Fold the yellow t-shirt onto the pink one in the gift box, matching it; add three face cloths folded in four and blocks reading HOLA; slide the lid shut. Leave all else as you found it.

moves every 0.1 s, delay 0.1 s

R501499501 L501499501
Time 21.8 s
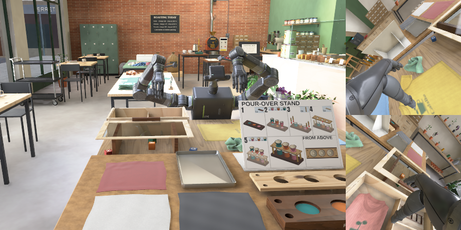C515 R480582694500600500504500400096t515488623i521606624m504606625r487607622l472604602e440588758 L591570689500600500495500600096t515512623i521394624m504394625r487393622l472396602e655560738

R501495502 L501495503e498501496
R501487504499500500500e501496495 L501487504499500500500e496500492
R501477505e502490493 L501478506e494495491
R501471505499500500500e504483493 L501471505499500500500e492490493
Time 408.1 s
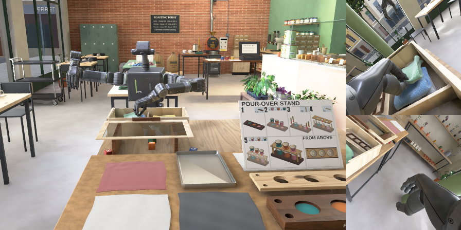C515 R335579747500600500508500400036t515521624i521572625m504572625r487573622l472575609e307568834 L442620726474597498596526507000t515463624i522450626m505451625r487453621l472451609e542578768

L511499502500501500500
L511499502
L510499501
L508500501
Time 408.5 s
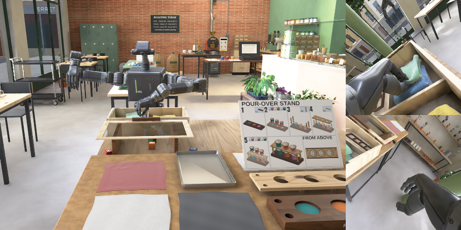C515 R335579747500600500508500400036t515521624i521572625m504572625r487573622l472575609e307568834 L445620726474597499596526506000t515463624i522450626m505451625r487453621l472451609e545579770

L506501501
L504503501
L503503501
hold
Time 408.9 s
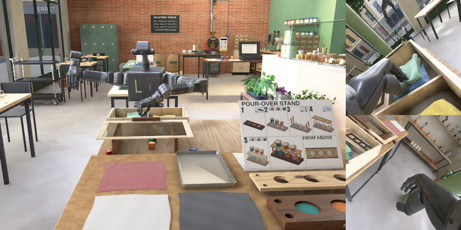C515 R335579747500600500508500400036t515521624i521572625m504572625r487573622l472575609e307568834 L447622726474597499596526506000t515463624i522450626m505451625r487453621l472451609e546579771

L501500501
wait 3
Lt505464480i497522488m500510494r500498500l500498500
Lt503480492i499505498m499499498r500491501l499493500
Lt501502499i499490499m499487500r499485501l499483501
Lt500510501i499485500m499484501r500481501l500481500
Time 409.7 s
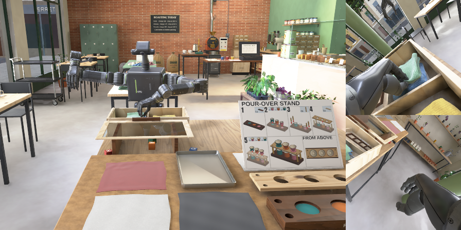C515 R335579747500600500508500400036t515521624i521572625m504572625r487573622l472575609e307568834 L447622726474597499596526506000t515462623i522448626m504449625r487448622l472447609e546580771

Lt500513501i499484498m500484500r500488500l501488500
Lm500491500r501494499l501494499
Lt500504501i500497500m500497500
hold
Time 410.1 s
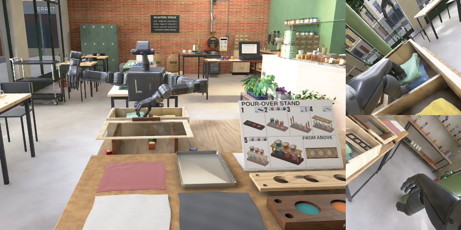C515 R335579747500600500508500400036t515521624i521572625m504572625r487573622l472575609e307568834 L447622726474597499596526506027t515474624i521431624m504432625r487434622l472432609e546579771

Lt500499500m500501500
hold
Lt500499500
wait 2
R505499499 L500492501500500498500t500505500i500496500m500495500r500495500l500495500
R509499497 L499485501500500496500
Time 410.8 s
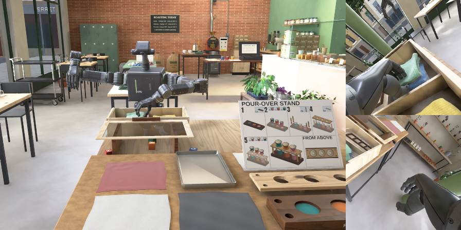C515 R335579747500600500508500400036t515521624i521572625m504572625r487573622l472575609e307568834 L447622726474597499596526506025t515473625i521433625m504433625r488433621l472431609e546579770

R515499494500499500500 L498476500500500494500m500496500
R519499493 L499471500500499494500e491476496
R525499491 L499465500500498493500
R529499490 L501464499500497493500
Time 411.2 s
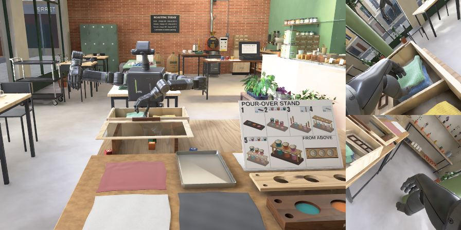C515 R342579744500600500509500400036t515521624i521572625m504572625r487573622l472575609e308567830 L446611726483599499598517507034t515478625i521429625m504429625r488429621l472426609e543570769

R532499489 L502465497501495494500
R533499488 L504466494501492494500
R535499488 L505466492500489494500
R536499488500501500500 L506468491500487495500e494474503
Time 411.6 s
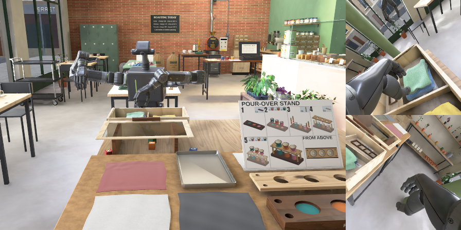C515 R355579739500600500509500400036t515521624i521572625m504572625r487573622l472575609e312564821 L448598724492600499598508517034t515478625i521429625m504429625r488429621l472426609e540561769

R535499490 L507471490501486496500e495476505
R532498491 L507474490501486497500
R525499493500501500500 L506481492500489498500
R518499495 L505486495500492499500
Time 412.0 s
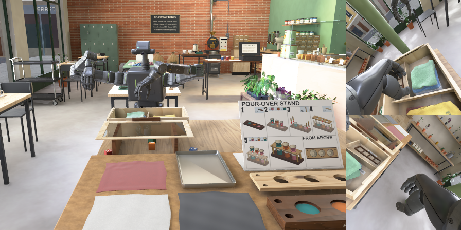C515 R366579735500600500508500400036t515521624i521572625m504572625r487573622l472575609e316561813 L450588720496600499594504533034t515478625i521429625m504429625r488429621l472426609e538553771

R510499498 L503493498
L502497500500498500500
hold
hold
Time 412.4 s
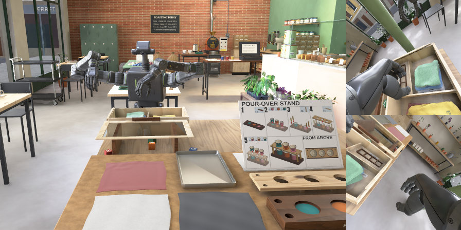C515 R370579734500600500507500400036t515521624i521572625m504572625r487573622l472575609e318561811 L451586719497600499592503538034t515478625i521429625m504429625r488429621l472426609e538552771

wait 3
R500499500
hold
hold
R500499501
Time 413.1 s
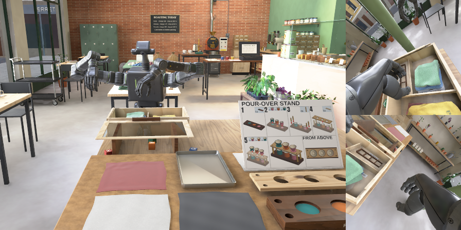C515 R370579734500600500507500400036t515521624i521572625m504572625r487573622l472575609e318561811 L451586719497600499592503538034t515478625i521429625m504429625r488429621l472426609e538553771

L500498501
hold
B500499501
B501494505
B502486511
B503478517
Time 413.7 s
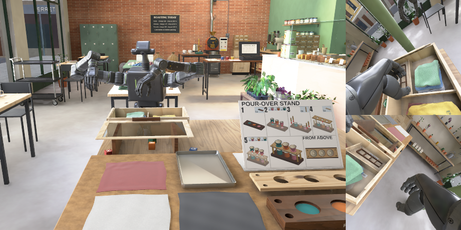C515 R370579733500600500508500400036t515521624i521572625m504572625r487573622l472575609e316561810 L451586719497600498592504539034t515478625i521429625m504429625r488429621l472426609e537552772

B504471523
B506464528
L499499501 B507458533
B508452538
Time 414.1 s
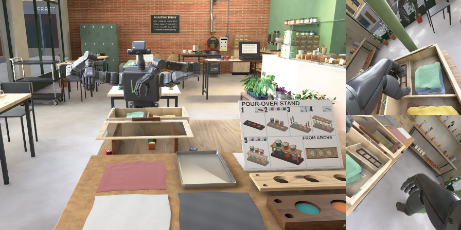C515 R365579727500600500516500401036t515521624i521572625m504572625r487573622l472575609e306561799 L447586720497600498589504546034t515478625i521429625m504429625r488429621l472426609e529552779

B509447542
B511441546
B511438549
B512434553
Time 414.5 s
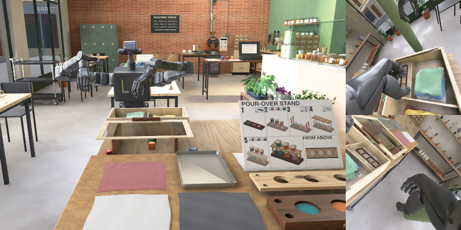C515 R360579718500600500527500404036t515521624i521572625m504572625r487573622l472575609e291561781 L442586720497600498583504556034t515478625i521429625m504429625r488429621l472426609e515553790

B513432554
B514429556
B513428557
B513428558
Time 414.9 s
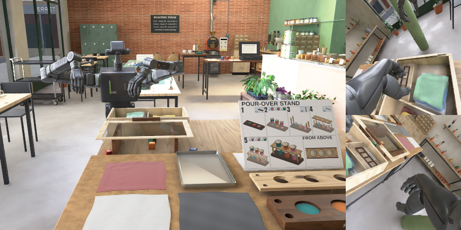C515 R354579705500600500542500409036t515521624i521572625m504572625r487573622l472575609e276561755 L435586719498600497573503568034t515478625i521429625m504429625r488429621l472426609e496553799

B513428558
B514429556
B513432553
B512435552
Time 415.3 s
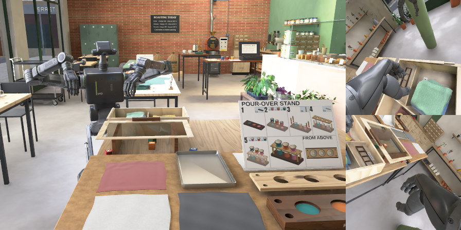C515 R350579690500600500556500417036t515521624i521572625m504572625r487573622l472575609e265561727 L428586717498600497561503579034t515478625i521429625m504429625r488428621l472426609e475553806

B511438550
B510443546
B509447542
B508452538
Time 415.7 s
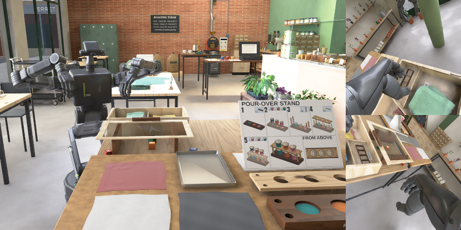C515 R349579677500600500567500426036t515521624i521572625m504572625r487573622l472575609e260561703 L422586715499600497549503587034t515478625i521429625m504429625r488429621l472426609e457553810

B507458532
B506465527
B504472522
B503479517
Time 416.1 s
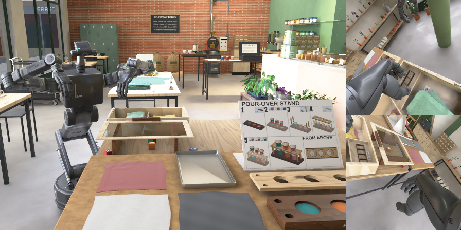C515 R349579667500600500574500433036t515521624i521572625m504572625r487573622l472575609e258561688 L418586712499600497541503591034t515478625i521429625m504429625r488429621l472426609e446553810

B502487511
B501494505
hold
hold
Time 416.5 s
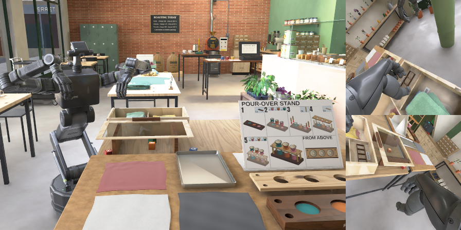C515 R349579665500600500575500434036t515521624i521572625m504572625r487573622l472575609e258561684 L418586712499600497539503592034t515478625i521429625m504429625r488429621l472426609e443553811

hold
hold
hold
B502497504
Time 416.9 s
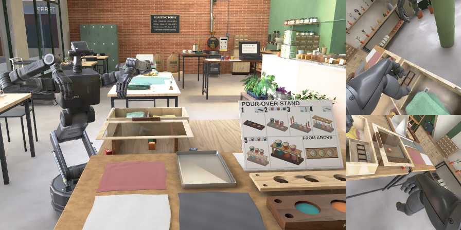C515 R349579666500600500575500434036t515521624i521572625m504572625r487573622l472575609e258561684 L418586712499600497539503592034t515478625i521429625m504429625r488429621l472426609e443552810

B506490512
B512482523
B518474532
B523468541
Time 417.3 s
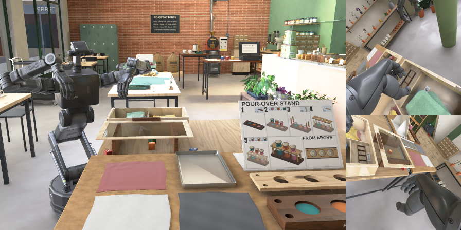C515 R355579661500600500579500439036t515521624i521572625m504572625r487573622l472575609e263561674 L421586712499600496534504594034t515478625i521429625m504429625r488429621l472426609e440553810

B528461549
B532456557
B536451564
B539448569
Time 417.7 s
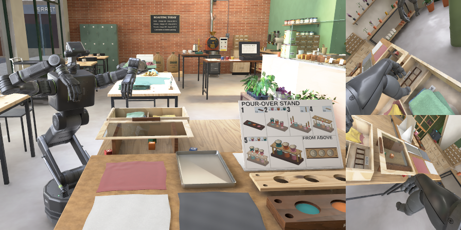C515 R372579648500600500588500452036t515521624i521572625m504572625r487573622l472575609e279561646 L429586708500600497518503598034t515478625i521429625m504429625r488429621l472426609e432553809

B541445572
B543442575
B544441576
B544441577
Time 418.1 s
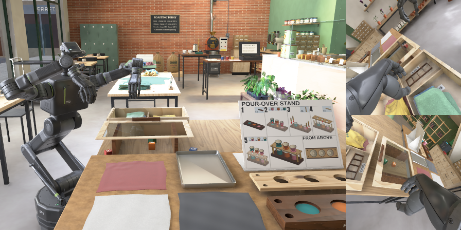C515 R393579636500600500595500469036t515521624i521572625m504572625r487573622l472575609e306561614 L438586706500600497500503600034t515478625i521429625m504429625r488429621l472426609e422553806

B543443575
B542445573
B540447570
B536451564
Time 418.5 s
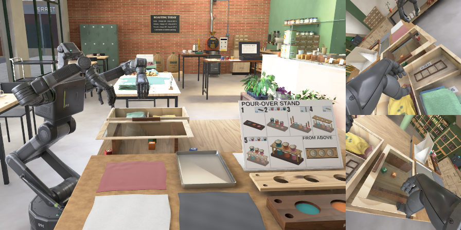C515 R424579628500600500600500493036t515521624i521572625m504572625r487573622l472575609e340561588 L451586706501600497476503597034t515478625i521429625m504429625r488429621l472426609e412553800

B532456557
B528461550
B523467542
B518474533
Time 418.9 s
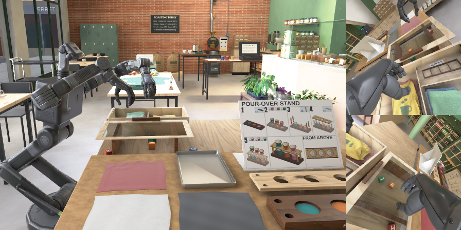C515 R444579627500600500600500508036t515521624i521572625m504572625r487573622l472575609e366561575 L459586708501600497462503592034t515478625i521429625m504429625r488429621l472426609e406553796

B513481523
B507489514
hold
hold
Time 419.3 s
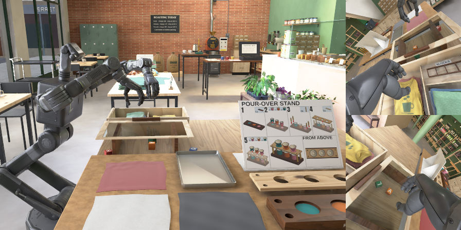C515 R450579627500600500599500512036t515521624i521572625m504572625r487573622l472575609e375561571 L461586709502600497458503590034t515478625i521429625m504429625r488428621l472426609e404553794

hold
hold
hold
hold
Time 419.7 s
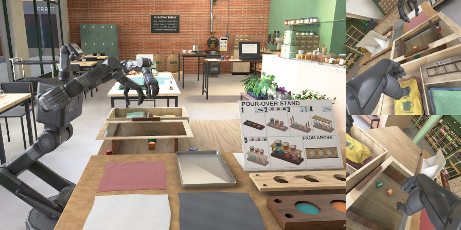C515 R450579627500600500599500512036t515521624i521572625m504572625r487573622l472575609e375561571 L461586709502600497458503591034t515478625i521429625m504429625r488428621l472426609e405552794

hold
hold
hold
Lt500502500i501496501m500499500
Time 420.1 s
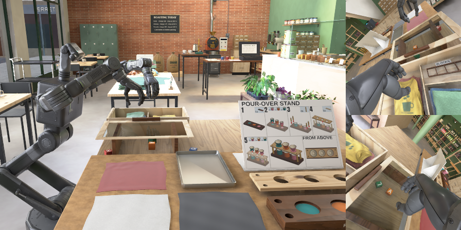C515 R450579627500600500599500512036t515521624i521572625m504572625r487573622l472575609e375561571 L461586709502600497458503591034t515478625i521429625m504429625r488429621l472426609e405552794

Lt500511501i501486502m500492501r500509496l501504499
Lt500523501i502478502m501479502r501523481l504521492
Lt500530499i502471499m502471501r502530461l507534474
Lt501524497i502481497m502473499r502521451l506530458
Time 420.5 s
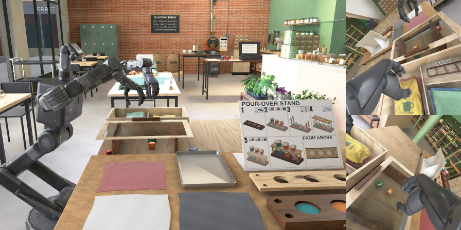C515 R450579627500600500599500512036t515521624i521572625m504572625r487573622l472575609e375561571 L461586709502600497458503590075t515499626i523407627m505410627r489452602l476447600e405552794

Li501487497m502484498r501509468l503515462
Ll500502476
Lr500500498l500499493
Lr500500498l501500498
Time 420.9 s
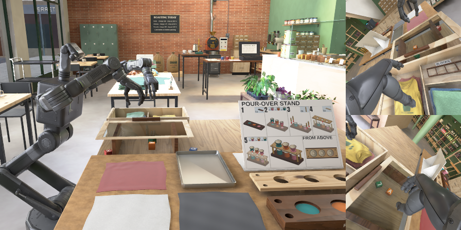C515 R450579627500600500599500512036t515521624i521572625m504572625r487573622l472575609e375561571 L461586709502600497458503590096t516511623i524394624m506394625r490460570l479462562e405552794

Ll501500498
Lr500500498l500500498
Lr500500498
Ll500499499
hold
Lr500499499
L499499500t500498501i500501500m500501500
L499499496500501500500t500488502i500506501m500506500
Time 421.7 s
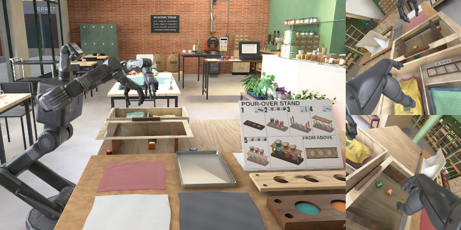C515 R450579627500600500599500512036t515521624i521572625m504572625r487573622l472575609e375561571 L461586709502600497458503590096t515512623i524394624m506394625r490460567l479461559e405552794

L498500489500503500500t500483502i500511501m500512500
L497501480500505500500i500514501m500512500
L496502472500507500500t499490500i500512500m500512500
L496503466500508500500t499490499i500511500m500512500
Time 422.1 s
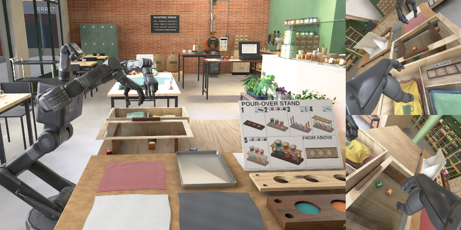C515 R450579627500600500599500512036t515521624i521572625m504572625r487573622l472575609e375561571 L460587702501600497463503593072t515495625i523409626m506407625r490460566l479461559e408553789

L496505463501509500500t500489500i500511500m500512500e515501471
L497507462501509500500t500489500i500512500m500512500e515500467
L497508462500509500500t500496500i500510500m500511500e514501467
L498509463500508500500t500498500i500505500m500505500
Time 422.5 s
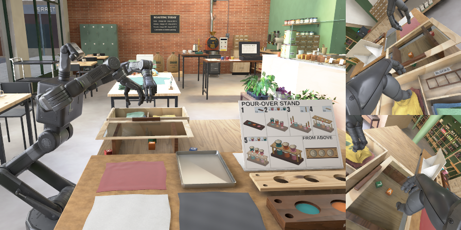C515 R450579627500600500599500512036t515521624i521572625m504572625r487573622l472575609e375561571 L460589689501600498473502596048t515484625i523421626m506420625r490460566l479461559e414553777

L498509464500508500500t500498500i500503500m500504500
R499499501 L498512464501507500500t500495499i500503499m500502499r500500499
L499514465501507500500t501485497i499508498m500507498r500500497l500500498
L500515468501506500500t500498500i500501500m500501500r500500499l500500501
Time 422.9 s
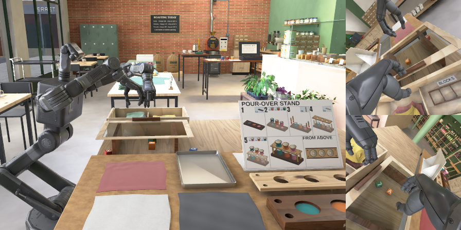C515 R450579627500600500599500512036t515521624i521572625m504572625r487573622l472575609e375561571 L459594674500600499484501599039t515480624i523427625m506426625r490460566l479461559e419556763

L500515472500505500500t500503501i500498501m500499501r500500501l500500501e506507470
L499513478500504500500
L499509484500503499500r500500501
L499505491m500499500
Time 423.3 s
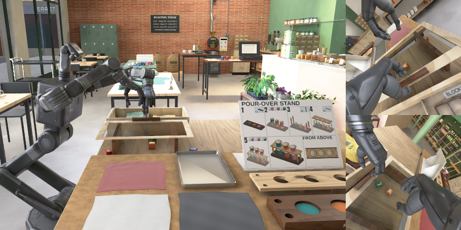C515 R450579627500600500599500512036t515521624i521572625m504572625r487573622l472575609e375561571 L460600663500600500491500600039t515480625i523426626m506426625r490460566l479461560e420558753

hold
L499499500
hold
hold
L499499501t500495500i500504500m500503500
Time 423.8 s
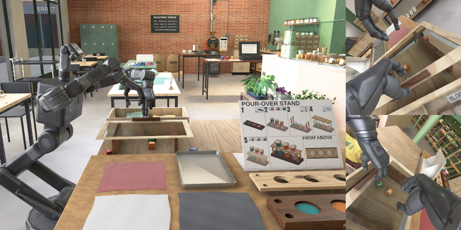C515 R450579627500600500599500512036t515521624i521572625m504572625r487573622l472575609e375561571 L460601662500600500491500600040t515481625i523426626m506426625r490460566l479461560e421559752

L499501501t500493499i500503499
L499503501t501480495i499510498m500509497r500500497l500500498
L500505502t500498500i500501500m500501500r500500499l501500500
L500505502t501489497i500506499m500505498r500500499l500500499
